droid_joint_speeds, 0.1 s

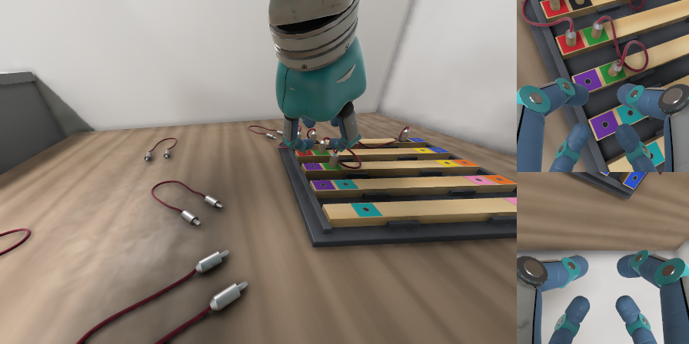R joints 42 95 -25 123 71 -82 59, 460 -457 207, 51 -23 -83, 81 -20 55, 35, tips 0 -24 123, 24 0 123, 0 24 123, -24 0 123. L joints 91 19 -80 111 -135 75 52, 411 -106 113, 53 -37 -76, 25 -79 56, 34, tips 0 24 123, 24 0 123, 0 -23 123, -24 0 123. Torso joints 366. Base. Head -3 32. Camera 167 -5 199, 85 -4 -52, -5 -100 0

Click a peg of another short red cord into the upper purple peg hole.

[-0.03, 0.01, 0.00, 0.01, -0.01, 0.03, 0.01, 0.73, 0.000, 0.000, 0.000, 0.000, 0.000, 0.000, 0.000, 0.000, 0.000, 0.000, 0.000, 0.000, -0.45, 0.84, 0.57, 0.14, 1.27, -0.43, 0.18, 0.73, 0.000, 0.000, 0.000, 0.000, 0.000, 0.000, 0.000, 0.000, 0.000, 0.000, 0.000, 0.000, 0.008, 0.000, 0.000, 0.00, 0.00, 0.00]
